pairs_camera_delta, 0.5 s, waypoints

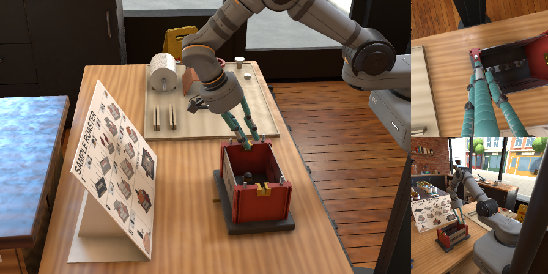R 116 6 1348, 45 71 54, 56 24 -79, 27. Base. Camera 877, 2 -84 -54

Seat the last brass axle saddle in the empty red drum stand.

position x=+0 y=+0 z=+0 grip=+10
